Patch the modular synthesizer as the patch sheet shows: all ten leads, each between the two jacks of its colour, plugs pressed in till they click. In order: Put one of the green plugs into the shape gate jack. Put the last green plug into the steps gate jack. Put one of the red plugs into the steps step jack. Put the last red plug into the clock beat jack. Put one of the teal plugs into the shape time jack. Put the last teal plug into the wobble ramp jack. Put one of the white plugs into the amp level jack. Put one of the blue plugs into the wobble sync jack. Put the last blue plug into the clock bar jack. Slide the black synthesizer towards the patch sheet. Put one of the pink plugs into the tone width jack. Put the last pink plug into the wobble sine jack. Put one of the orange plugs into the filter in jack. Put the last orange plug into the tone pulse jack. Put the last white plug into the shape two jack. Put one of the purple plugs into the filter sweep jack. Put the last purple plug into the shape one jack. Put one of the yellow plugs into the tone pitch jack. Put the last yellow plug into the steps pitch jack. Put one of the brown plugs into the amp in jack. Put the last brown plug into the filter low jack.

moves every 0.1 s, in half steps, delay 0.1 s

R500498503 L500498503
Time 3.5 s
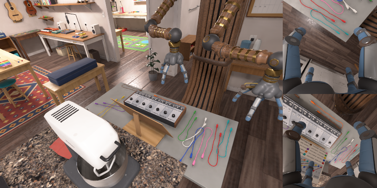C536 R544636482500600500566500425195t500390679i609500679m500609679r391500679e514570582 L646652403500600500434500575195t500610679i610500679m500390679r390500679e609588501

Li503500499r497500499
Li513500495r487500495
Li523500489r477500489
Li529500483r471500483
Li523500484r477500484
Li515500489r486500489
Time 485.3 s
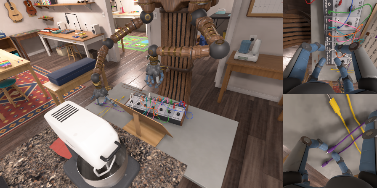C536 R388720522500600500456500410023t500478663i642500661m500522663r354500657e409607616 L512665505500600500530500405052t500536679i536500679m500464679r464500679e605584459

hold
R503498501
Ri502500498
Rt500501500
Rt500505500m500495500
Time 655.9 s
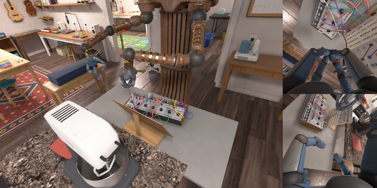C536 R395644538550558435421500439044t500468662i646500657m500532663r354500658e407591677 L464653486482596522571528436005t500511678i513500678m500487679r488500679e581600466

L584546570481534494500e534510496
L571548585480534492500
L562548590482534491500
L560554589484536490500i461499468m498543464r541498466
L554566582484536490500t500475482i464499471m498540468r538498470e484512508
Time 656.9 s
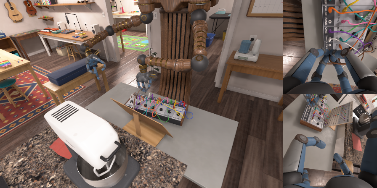C536 R395644538550558435421500439044t500468662i646500657m500532663r354500658e407591677 L491688517500600500530500405005t500511678i513500678m500487679r488500679e584610470

L503514501
hold
hold
hold
L504510498499500503500
L504520498497500504500
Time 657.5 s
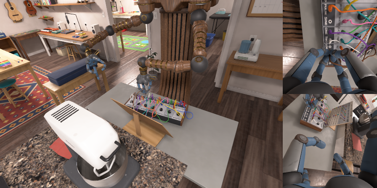C536 R395644538550558435421500439044t500468662i646500657m500532663r354500658e407591677 L491690517500600500530500405005t500511678i513500678m500487679r488500679e585612471

L504522498
L504518500499500503500
L503512501
L501506502
L499504503
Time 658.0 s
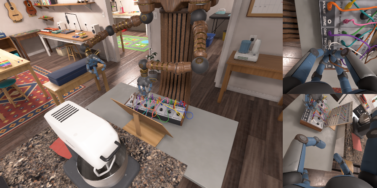C536 R395644538550558435421500439044t500468662i646500657m500532663r354500658e407591677 L491696516498600499530500405005t500511678i513500678m500487679r488500679e586614472

L499504503
L500504500
L504504498
L504504500
L504504500
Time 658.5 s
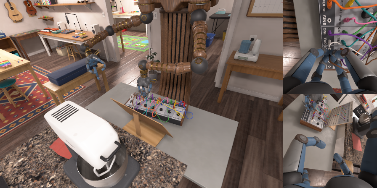C536 R395644538550558435421500439044t500468662i646500657m500532663r354500658e407591677 L490697517498600499530500405005t500511678i513500678m500487679r488500679e586615472

Lt500477485i467499475m499538471r535497474
Lt500475482i463499471m499541467r539497470
Lt500472479i460499466m499544462r542498465
hold
L503502501t500468475i456499460m499549455r547498458
L503506501t500466472i453499454m499552449r550498452
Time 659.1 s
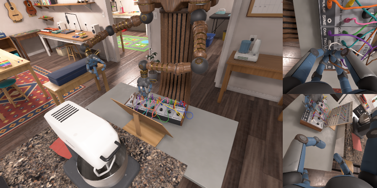C536 R395644538550558435421500439044t500468662i646500657m500532663r354500658e407591677 L491697517498600499530500405005t500511678i513500677m500487679r488500679e586615472

L503512501t500465471i452499453m499553448r550498451
L503516501
L504516500r550498451
L504520500t500465471i452500454m500552450r551500450
L503524501
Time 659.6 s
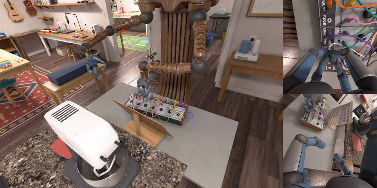C536 R395644538550558435421500439044t500468662i646500657m500532663r354500658e407591677 L491699517498600499530500405004t500511677i512500677m500487679r489500678e586616473

hold
hold
L503510501
L503502501
hold
L503502501
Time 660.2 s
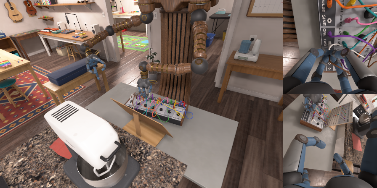C536 R395644538550558435421500439044t500468662i646500657m500532663r354500658e407591676 L491700517498600499530500405004t500511677i513500677m501487679r489500678e586616473

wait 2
Lt500472479i461500467m500543465r542500465
Lt500490494i485500491m500517490r516500490
Lt500501500i501500500m500499500r499500500
Lt500501500
L503502501t500501500i501500500m500498500r499500500
Lt500501499i501500499m500498499r499500499
Lt500505499i505500499m500494499r493500499
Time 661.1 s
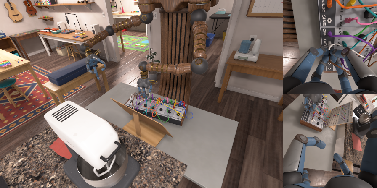C536 R395644538550558435421500439044t500468662i646500657m500532663r354500658e407591677 L491700517498600499530500405010t500514678i515500678m501484679r486500679e586616473

Lt500514500i513500500m499488499r486500499
Lt500519501i519500501m499484500r481500500
Lt500517501i518500502m500484501r482500501
Li510500501m500489501r489500501
hold
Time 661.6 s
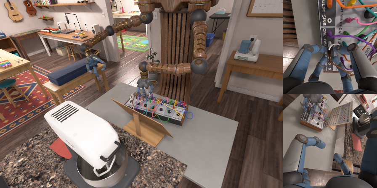C536 R395644538550558435421500439044t500468662i646500657m500532663r354500658e407591677 L491700517498600499530500405046t500533678i534500678m500468679r468500678e586616473

Lm500498500
L502498499r498500501
hold
L502496499r498500501
L503492501r498500500
L503486501
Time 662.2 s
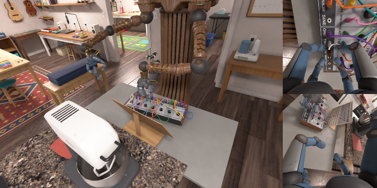C536 R395644538550558435421500439044t500468662i646500657m500532663r354500658e407591677 L491699517498600499530500405052t500536678i535500679m500464679r464500679e586616473

L503476501e494484492
L503450501r501500500
L502422499
L503406501
L503400501
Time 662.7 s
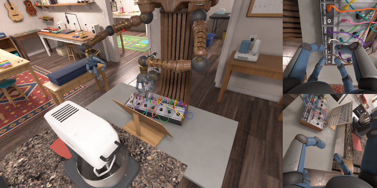C536 R395644538550558435421500439044t500468662i646500657m500532663r354500658e407591677 L491683517497600499530500405052t500536678i535500679m500464679r464500679e585609469

L503404501
L503412501e483454484
L503436501
L502462499
L503482501
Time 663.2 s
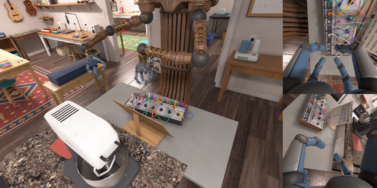C536 R395644538550558435421500439044t500468662i646500657m500532663r354500658e407591677 L491663516497600499530500405052t500536678i535500679m500464679r464500679e583599465

hold
hold
hold
hold
hold
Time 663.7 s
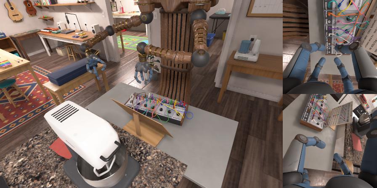C536 R395644538550558435421500439044t500468662i646500657m500532663r354500658e407591677 L491663517498600499530500405052t500536678i535500679m500464679r464500679e582599465

hold
hold
hold
hold
hold
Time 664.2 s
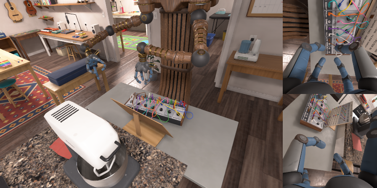C536 R395644538550558435421500439044t500468662i646500657m500532663r354500658e407591677 L491663517498600499530500405052t500536678i535500679m500464679r464500679e582599465

done
